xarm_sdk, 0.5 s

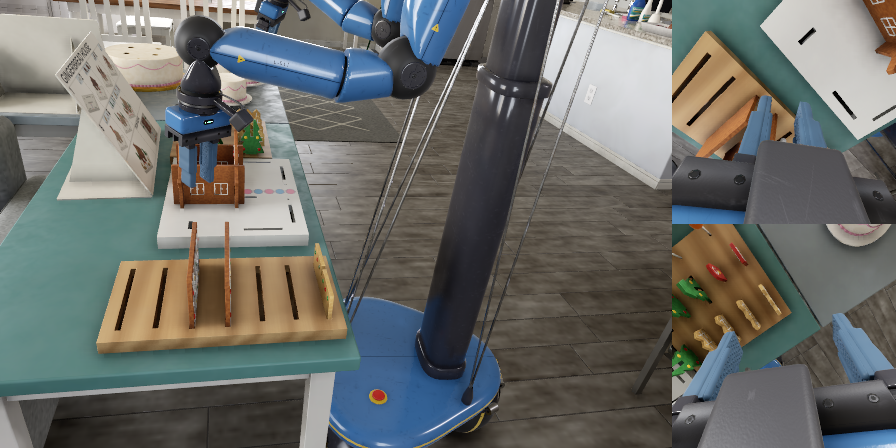R 414 -449 253, 28 -20 -94, -32 -94 10, 94. L 503 226 163, 7 -4 -100, -74 -67 -2, 26. Base. Camera 378 1033 549, -13 -86 -50, -99 10 9
right.set_servo_cartesian([413.8, -449.2, 253.1, 173.8, -18.8, -16.8])
right.set_gripper_position(850)
left.set_servo_cartesian([502.7, 226.1, 163.0, -178.8, -4.4, -47.7])
left.set_gripper_position(234)
base.move(0.0, 0.0, 0.0)

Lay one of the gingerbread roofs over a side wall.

left.set_servo_cartesian([497.8, 318.1, 148.5, -179.2, -1.6, -69.7])
base.move(0.0, 0.1, 0.0)
